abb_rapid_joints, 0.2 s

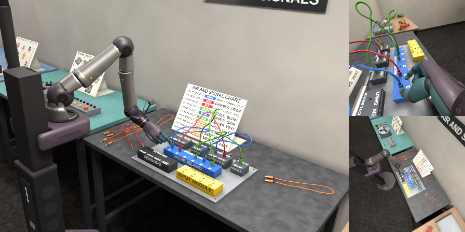R joints 23 56 10 115 62 -58 44, 487 -253 910, 63 -30 -71, -43 -90 0, 13, tips 16 28 124, 15 67 125, 6 43 74, -10 40 65, -22 39 58. Torso joints 780. Base. Camera -658 -1324 1726, 68 61 -40, 67 -74 2
MoveAbsJ [23.5,56.3,10.3,115.3,62.0,-58.0,44.4], vmax, fine, tool0;
g_MoveTo 12.6;
Set_thumb [15.6,27.6,123.8];
Set_index [15.0,67.0,125.5];
Set_middle [6.3,43.4,73.7];
Set_ring [-10.1,40.2,65.3];
Set_little [-21.8,39.3,58.0];
Set_torso [780.4];
Set_base [0.0,0.0,0.0];

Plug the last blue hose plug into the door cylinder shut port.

MoveAbsJ [21.9,50.7,15.2,113.8,81.8,-57.5,27.4], vmax, fine, tool0;
g_MoveTo 12.7;
Set_thumb [16.0,27.4,123.9];
Set_index [14.7,66.8,125.5];
Set_middle [6.1,43.6,73.9];
Set_ring [-10.2,40.1,65.0];
Set_little [-20.8,39.3,59.6];
Set_torso [781.6];
Set_base [0.0,0.1,0.0];
